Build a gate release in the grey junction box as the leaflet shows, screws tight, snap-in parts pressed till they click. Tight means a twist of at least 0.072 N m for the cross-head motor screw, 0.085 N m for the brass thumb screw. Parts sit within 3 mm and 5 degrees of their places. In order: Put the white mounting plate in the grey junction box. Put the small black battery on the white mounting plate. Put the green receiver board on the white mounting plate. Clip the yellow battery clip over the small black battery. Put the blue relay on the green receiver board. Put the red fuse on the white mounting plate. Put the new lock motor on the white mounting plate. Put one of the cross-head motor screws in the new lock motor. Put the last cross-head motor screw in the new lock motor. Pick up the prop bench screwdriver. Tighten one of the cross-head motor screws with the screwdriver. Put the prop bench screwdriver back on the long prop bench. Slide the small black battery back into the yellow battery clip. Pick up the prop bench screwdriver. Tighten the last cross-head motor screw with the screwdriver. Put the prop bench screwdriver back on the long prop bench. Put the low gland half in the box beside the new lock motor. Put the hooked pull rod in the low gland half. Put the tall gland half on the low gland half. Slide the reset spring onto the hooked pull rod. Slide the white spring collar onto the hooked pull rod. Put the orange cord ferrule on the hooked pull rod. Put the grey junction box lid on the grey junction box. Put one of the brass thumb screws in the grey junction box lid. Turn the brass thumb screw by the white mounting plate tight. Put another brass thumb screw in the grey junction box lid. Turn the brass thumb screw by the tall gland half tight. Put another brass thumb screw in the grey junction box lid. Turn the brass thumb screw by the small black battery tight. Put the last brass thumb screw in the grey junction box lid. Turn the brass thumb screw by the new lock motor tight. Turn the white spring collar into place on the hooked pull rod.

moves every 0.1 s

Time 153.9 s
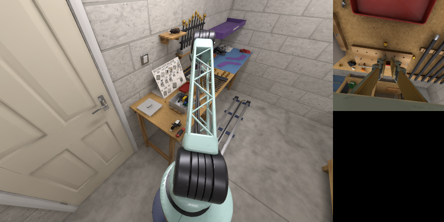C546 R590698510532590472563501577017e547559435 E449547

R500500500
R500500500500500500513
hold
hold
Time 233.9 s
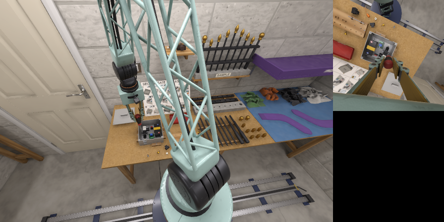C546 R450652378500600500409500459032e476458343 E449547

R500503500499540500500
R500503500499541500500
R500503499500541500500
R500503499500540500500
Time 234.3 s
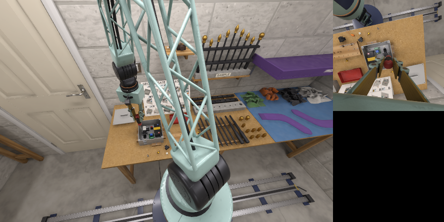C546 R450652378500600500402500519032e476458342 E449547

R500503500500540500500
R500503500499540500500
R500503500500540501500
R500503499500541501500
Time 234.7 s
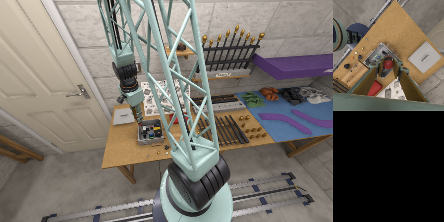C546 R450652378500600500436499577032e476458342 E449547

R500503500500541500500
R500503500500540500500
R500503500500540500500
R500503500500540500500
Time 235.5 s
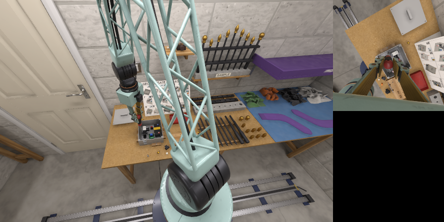C546 R450652378500600500544500590032e476458342 E449547

R500502500500531500500
R500502500500515500500
hold
hold
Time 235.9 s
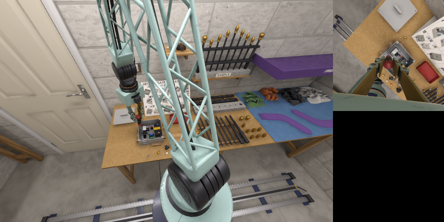C546 R450652378500600500567500574032e476458342 E449547

hold
R500502500500496500500
R500502500500493500500
R500500500500495500500
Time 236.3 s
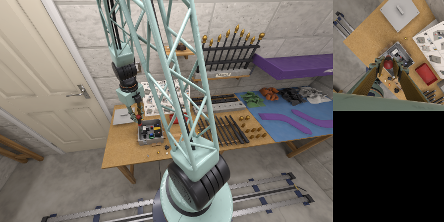C546 R450652378500600500562500578032e476458342 E449547

R500498500
hold
R500498500500497500500
R500499501500483500500
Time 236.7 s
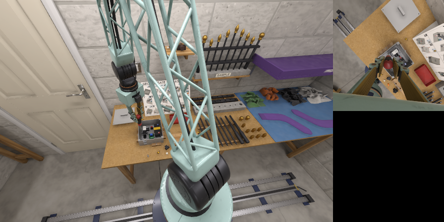C546 R450652378500600500560500580032e476458342 E449547

R500500500500468500500
R500500500500462500500
R500500500500461500500
R500499500500462500500
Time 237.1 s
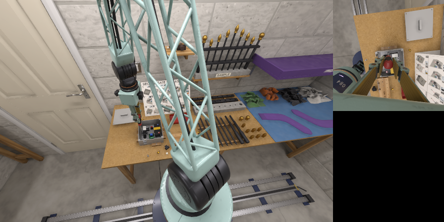C546 R450652378500600500503500600032e476458342 E449547

R500500500500462500500
R500500500500461500500
R500500500500461500500
R500500500500462500500
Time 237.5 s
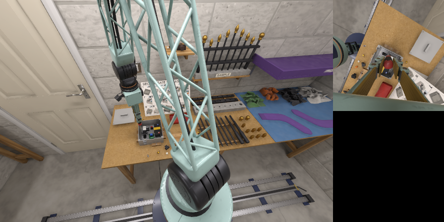C546 R450652378500600500446500584032e476458342 E449547

R500500500500462500500
R500500500500461500500
R500499500500461500500
R500499500500461500500
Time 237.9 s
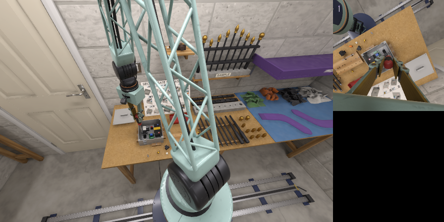C546 R450652378499600500411499546032e477457342 E449547

R500500500500461500500
R500500500500461500500
R500500500500461499500
R500500500500461499500
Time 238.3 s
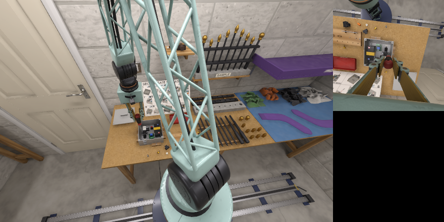C546 R450651378500600500402500480032e476458342 E449547

R500500500500460500500
R501500500500465500500
R501500500500481500500
hold
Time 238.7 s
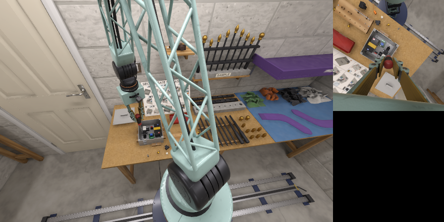C546 R450652378500600500418500443032e477457342 E449547

R499500500499499500500
R499500500500499500500
hold
hold
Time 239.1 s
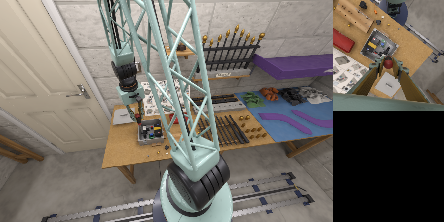C546 R450652378500600500418500442032e476458342 E449547

R501500500500483500500
R500500500500465500500
R500500500500459500500
R500500500500459499500
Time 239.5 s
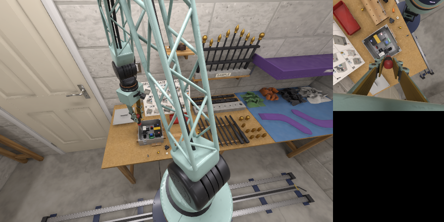C546 R450652378500600500449500414032e476458342 E449547

R500499500500459499500
R500499500500460500500
R500500500500460500500
R500500500500459500500
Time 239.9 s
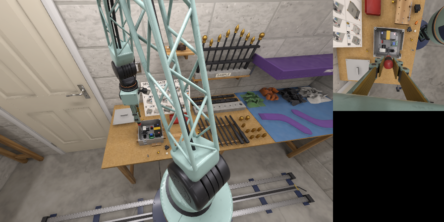C546 R450652378500600500517500402032e476458342 E449547

R500500500500459500500
R500500500500459500500
R500500500500459500500
R500500500500462500500
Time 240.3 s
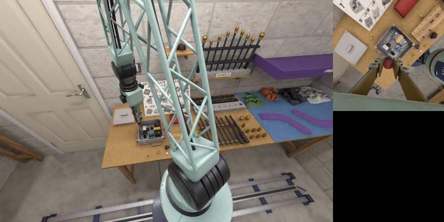C546 R450652378501600500572500431032e476458342 E449547

R500500500500477500500
R500500500500493500500
R500502500
R500504500500503500500
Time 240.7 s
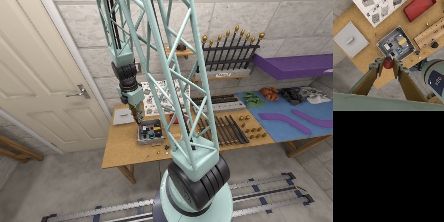C546 R450652378500600500580500440032e476458342 E449547

R501503500500517500500
R501503500500532500500
R500503500500539500500
R500503500500540499500
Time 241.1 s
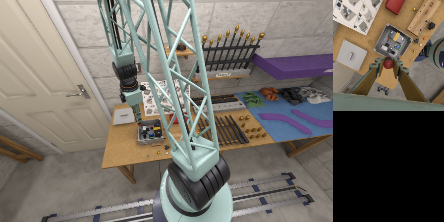C546 R450652378500600500551500414032e476458343 E449547

R500503500500540499500
R500503499500540500500
R500503500500540500500
R500503500500540500500
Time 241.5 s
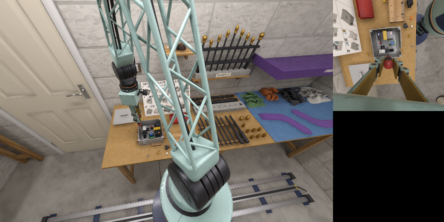C546 R450652378500600500485500401032e476458343 E449547

R500503500500541500500
R500503500500541500500
R500503500500540500500
R500503500500540500500
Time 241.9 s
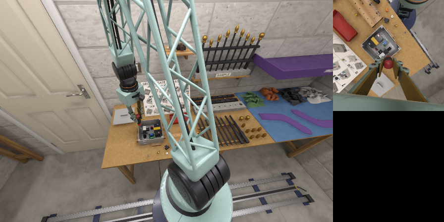C546 R450652378500600500431500428032e476458343 E449547

R500503500500540500500
R500503500500540500500
R500503500499540500500
R500502500499540500500
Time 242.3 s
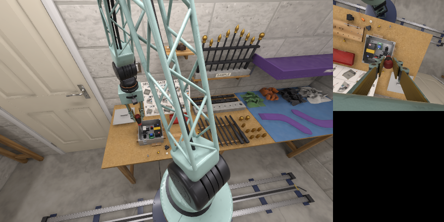C546 R450652378500600500402500480032e476458343 E449547

R500502500500541500500
R500503500500541500500
R500503500500540500500
R500502500500540500500
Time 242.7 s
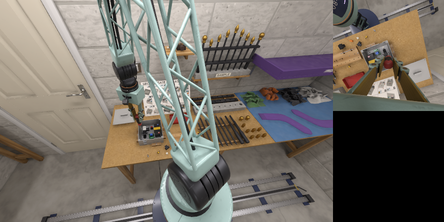C546 R450652378500600500408500540032e476458343 E449547

R500502500500540500500
R500502500500540500500
R500502500500541500500
R500502500500541500500
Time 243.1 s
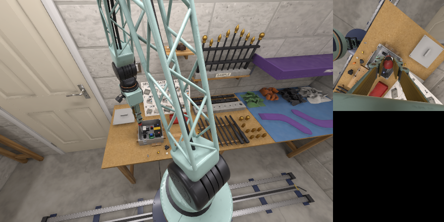C546 R450652378500600500448500586032e476458343 E449547

R500502500500540501500
R500502500500540500500
R500502500500540500500
R500502500500540500500
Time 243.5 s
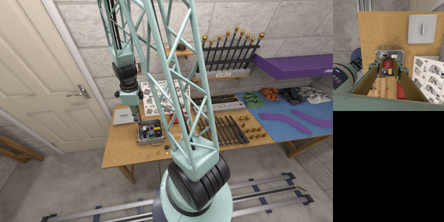C546 R450652378500600500507500600032e476458343 E449547

R500503500500541500500
R500503500500541500500
R500502500500540500500
R500502500500531500500
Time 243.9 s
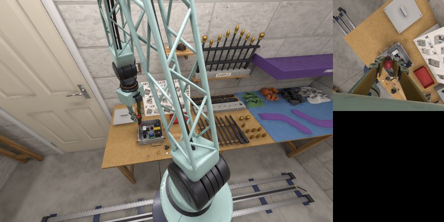C546 R450652378500600500557500582032e476458343 E449547

R500502500500515500500
hold
hold
R500502500500497500500
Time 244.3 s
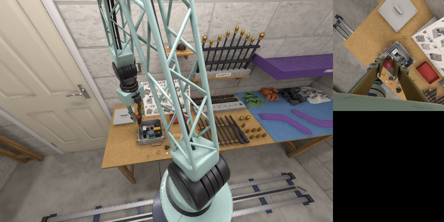C546 R450652378500600500566500575032e476458343 E449547

R500502500500493500500
R500500500
R500498499
hold
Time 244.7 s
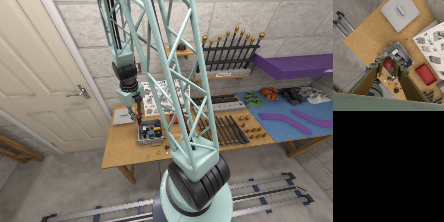C546 R450652378500600500562500578032e476458342 E449547

R500498500500497500500
R500499501500483500500
R500500500500468500500
R500500500500462500500
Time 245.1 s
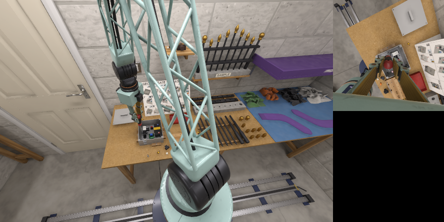C546 R450652378500600500533500594032e476458342 E449547

R500500500500461500500
R500499500500461500500
R500500500500461500500
R500500500500461500500
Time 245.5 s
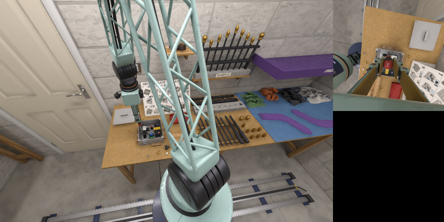C546 R450652378500600500481500598032e476458342 E449547

R500500500500462500500
R500500500500462500500
R500500500500461500500
R500500500500461500500
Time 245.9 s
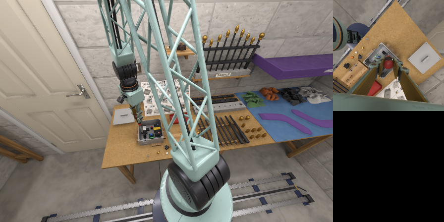C546 R450652378500600500424500565032e476458342 E449547

R500499500500461500500
R500500500500461500500
R500500500500461500500
R500500500500461500500
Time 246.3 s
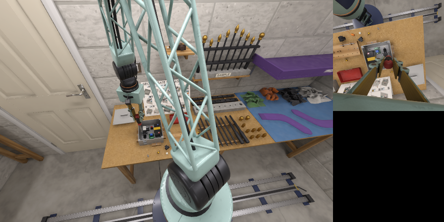C546 R450652378499600500400499510032e477458342 E449547

R500500500500461499500
R500500500500461499500
R500500500500460500500
R500500500500465500500
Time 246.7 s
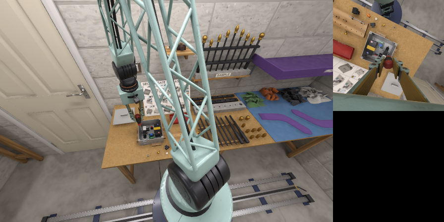C546 R450652378500600500413500452032e476458342 E449547

R500500500500481500500
hold
R500499500500499500500
hold
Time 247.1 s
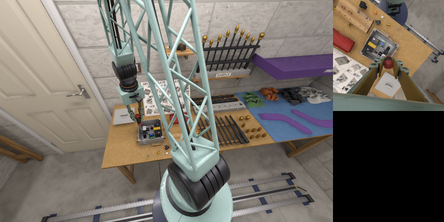C546 R450652378500600500418500442032e476458342 E449547

R500500500
R500500500500495500500
R500500500500479500500
R500500500500465500500
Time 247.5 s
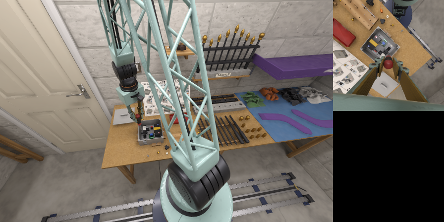C546 R450652378500600500433500426032e476458342 E449547

R500500500500460500500
R500500500500459500500
R500500500500459500500
R500500500500460500500
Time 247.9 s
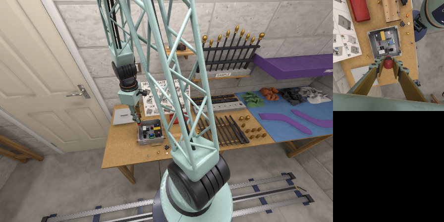C546 R450652378500600500489500401032e476458342 E449547

R500499500500460500500
R500499500500459500500
R500500500500459500500
R500500500500459500500
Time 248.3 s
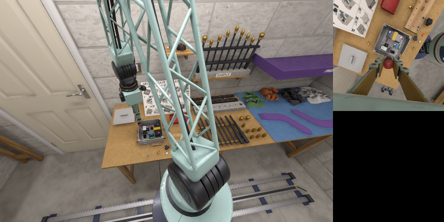C546 R450652378500600500550500413032e476458342 E449547

R501500500500459500500
R500500500500464500500
R500500500500480500500
R500500500
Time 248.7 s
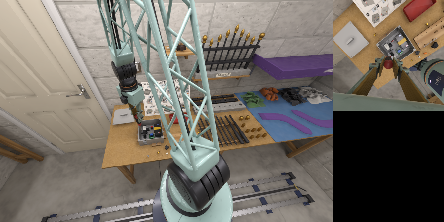C546 R450652378500600500581499441032e476458342 E449547

R500502500
R500504500500505500500
R501504499500520500500
R500503500500534500500
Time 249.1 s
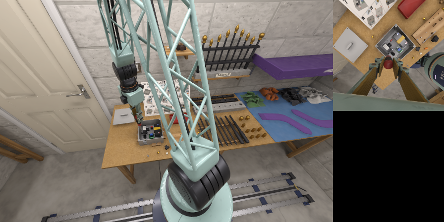C546 R450652378500600500567500426032e476458343 E449547

R500503500500539499500
R500503500500540499500
R500503499500541500500
R500503500500541500500
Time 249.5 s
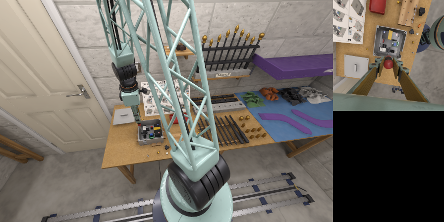C546 R450652378500600500512500401032e475458343 E449547

R500503501499540500500
R500503500500540500500
R500503499500540500500
R500503500500540500500
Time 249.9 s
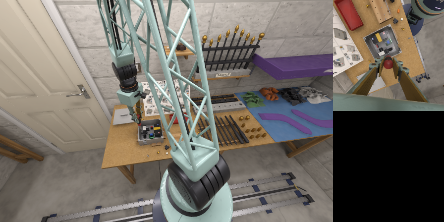C546 R450652378500600500453500412032e476458343 E449547

R500503500499540500500
R500503500500540500500
R500502500500540500500
R500502500500540500500
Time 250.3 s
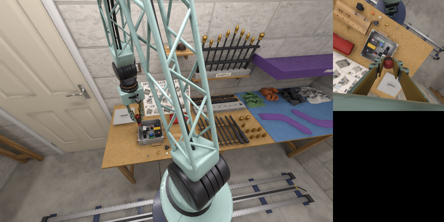C546 R450652378500600500415500448032e476458343 E449547

R500503500500540500500
R500502500500540500500
R500502500499541500500
R500503500499540500500
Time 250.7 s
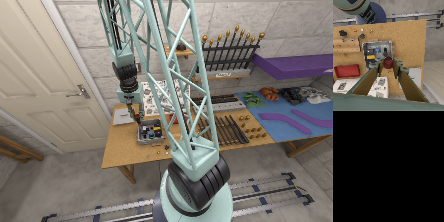C546 R450652378500600500401500514032e476458343 E449547

R500503500500540500500
R501502499500540500500
R500502500500540500500
R500502500500540500500
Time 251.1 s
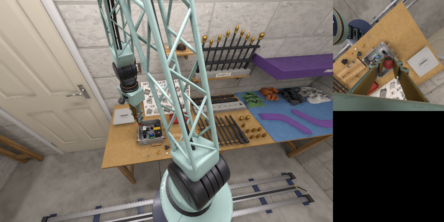C546 R450652378500600500427500568032e476458343 E449547

R500502500500540500500
R500502500500541500500
R500502500500541500500
R500502500500540500500
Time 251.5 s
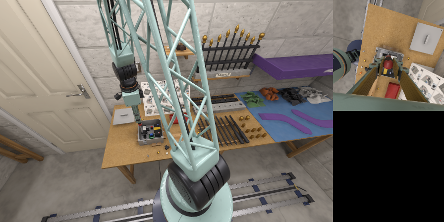C546 R450653378500600500480500598032e476458343 E449547

R500502500500540500500
R500502500500540500500
R500502500500540500500
R500502500500540500500
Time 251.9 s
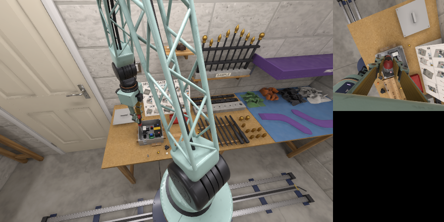C546 R450653378500600500539500592032e476458343 E449547

R500502500500540500500
R500502500500528500500
R500502500500512500500
hold
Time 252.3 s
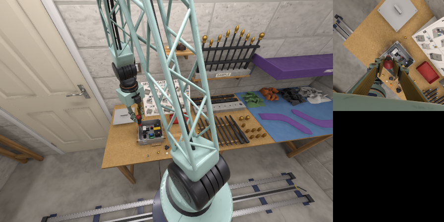C546 R450653378500600500567500574032e476458343 E449547

hold
R500502500500496500500
R500502500501493500500
R500500500500495500500
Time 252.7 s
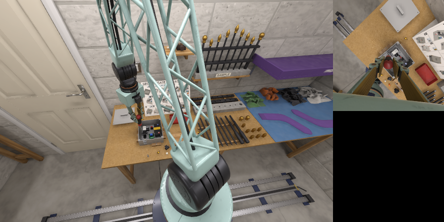C546 R450653378500600500562500578032e476458343 E449547

R500498500
hold
R500498500500497500500
R500499500501483500500
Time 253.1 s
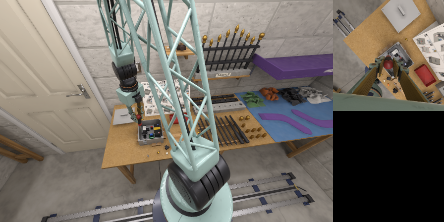C546 R450652378500600500558500582032e476458342 E449547

R500500500500468500500
R500500500500462500500
R500500500500461500500
R500499500500462500500
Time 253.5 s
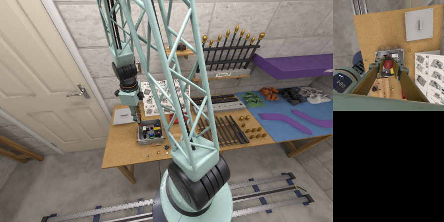C546 R450652378500600500503500600032e476458342 E449547

R500499500500462500500
R500500500500461500500
R500500500500461500500
R500500500500461500500
